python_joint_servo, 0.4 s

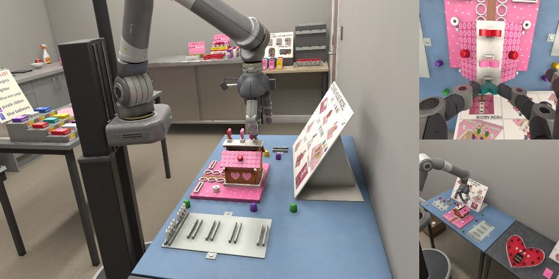R joints 46 16 22 110 -25 64 -114, 486 -225 193, 0 -1 -100, 24 97 -1, 24, tips 0 -25 176, 30 95 176, 0 22 177, -30 97 176. Torso joints 756. Base. Camera 411 -1261 546, -6 94 -34, 100 4 -9
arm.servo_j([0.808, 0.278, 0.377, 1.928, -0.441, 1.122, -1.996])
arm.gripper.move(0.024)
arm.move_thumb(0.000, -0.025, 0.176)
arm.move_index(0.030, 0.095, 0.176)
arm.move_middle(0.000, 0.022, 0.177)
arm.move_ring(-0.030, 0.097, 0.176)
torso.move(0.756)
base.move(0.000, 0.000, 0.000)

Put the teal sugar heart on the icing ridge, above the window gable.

arm.servo_j([0.807, 0.283, 0.375, 1.934, -0.440, 1.108, -1.989])
arm.gripper.move(0.010)
arm.move_thumb(0.000, -0.016, 0.172)
arm.move_middle(0.000, 0.006, 0.171)
